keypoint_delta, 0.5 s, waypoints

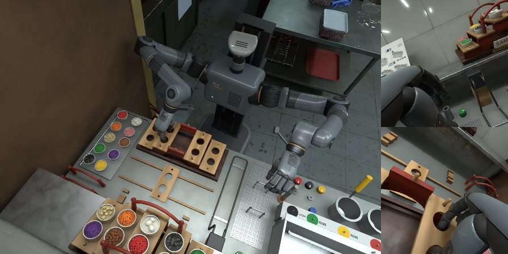R -90 976 596, 2 100 4, -63 5 -77, 18, tips 17 23 123, 26 70 125, 6 44 73, -13 40 65. L 318 848 313, -38 88 -30, 25 41 88, 36, tips 17 -20 124, 26 -73 125, 6 -73 125, -15 -73 121. Base. Camera 1869, 2 84 55, 100 -3 0

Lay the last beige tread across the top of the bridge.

R501446434500500501495499494t500499500i500500500m500500502r500500501 L500500500500498496502502504t500500500i500499500m500500500r500500500
